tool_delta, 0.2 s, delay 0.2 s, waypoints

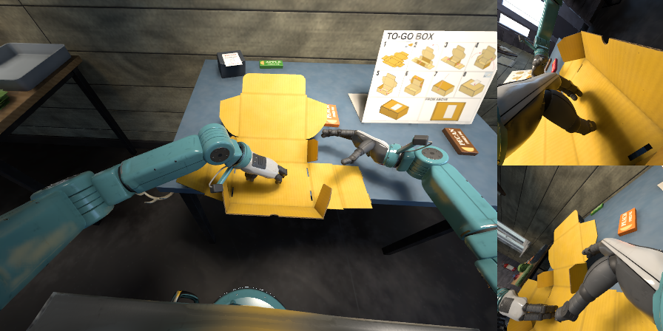R 246 428 381, -99 12 -12, -9 18 98, 96, tips 15 -21 118, 21 114 121, 5 115 120. L 44 499 312, 5 96 26, -100 3 6, 63, tips 15 -12 125, 21 -90 126, 4 -90 125. Base. Head 4 54. Camera 1325, 0 81 59, 100 0 0

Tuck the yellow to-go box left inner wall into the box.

R501509502502499506500t500500499i500504497m500500500 L477508527502498503495t500501499i501505499m500506500 B501500500 E501500
